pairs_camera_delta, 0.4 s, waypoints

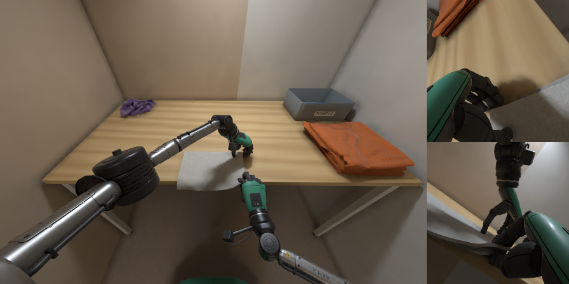R 112 163 557, -6 -3 100, -5 -100 -3, 2, tips 16 44 124, 23 59 128, 5 63 123, -13 54 122, -28 55 109. L 125 60 662, -5 67 74, -98 9 -15, 38, tips 14 -20 124, 21 -73 125, 4 -73 125, -13 -74 122, -28 -76 109. Base. Head 0 35. Camera 503, 0 -75 -66

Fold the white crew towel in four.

R: position x=+0 y=+1 z=+1 rotation rx=-0.3 ry=+0.1 rz=-0.1 grip=-2 thumb thumb_x=+6 thumb_y=+41 thumb_z=-26 index index_x=-5 index_y=-33 index_z=-16 middle middle_x=+0 middle_y=-6 middle_z=-2 ring ring_x=+0 ring_y=+0 ring_z=+0 little little_x=+0 little_y=+1 little_z=+0 | L: position x=-2 y=+2 z=+2 rotation rx=+0.0 ry=-0.2 rz=+0.2 grip=-1 thumb thumb_x=+1 thumb_y=-2 thumb_z=+0 index index_x=+0 index_y=+2 index_z=+0 middle middle_x=+0 middle_y=+2 middle_z=+0 ring ring_x=+0 ring_y=+2 ring_z=+0 little little_x=+0 little_y=+2 little_z=+0 | base forward=+0 left=+0 turn_left=+0.0
